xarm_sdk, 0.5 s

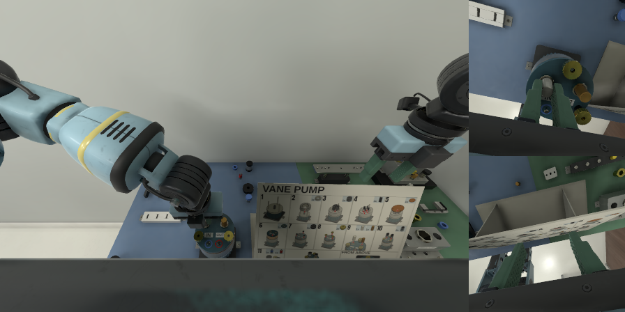R 324 -330 321, 0 0 -100, -1 -100 0, 60. L 288 82 172, 10 0 -100, 1 -100 0, 15. Base. Head 0 46. Camera 94 0 622, 70 0 -72, 0 -100 0
right.set_servo_cartesian([324.4, -330.2, 321.2, -179.9, 0.2, -0.7])
right.set_gripper_position(466)
left.set_servo_cartesian([287.9, 82.3, 172.3, 179.7, -5.6, 0.8])
left.set_gripper_position(113)
base.move(0.0, 0.0, 0.0)
head.move(0.0, 45.9)

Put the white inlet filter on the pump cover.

right.set_servo_cartesian([324.4, -330.3, 321.2, -179.9, 0.2, -0.7])
left.set_servo_cartesian([287.9, 82.3, 167.3, 179.7, -5.5, 0.8])
left.set_gripper_position(229)
base.move(0.1, -0.1, 0.0)
